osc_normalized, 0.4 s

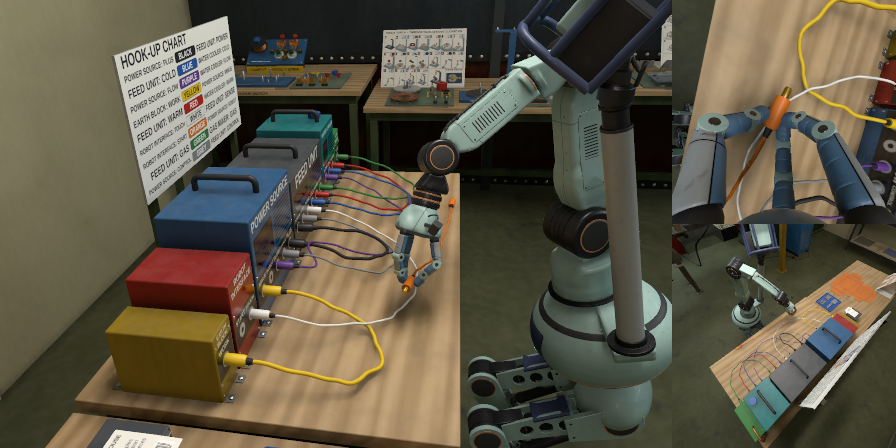R 353 249 99, 22 44 -87, 97 -22 14, 9, tips 0 -27 145, 5 1 146, -5 2 147. Base. Camera 279 1212 719, 19 -87 -46, -98 -19 -5

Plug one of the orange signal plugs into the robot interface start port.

[0.486, 0.195, 0.233, -0.001, 0.002, -0.414, 0.58, 0.000, 0.044, -0.025, -0.044, -0.025, -0.063, 0.038, -0.025, -0.063, 0.000, 0.000, 0.000]
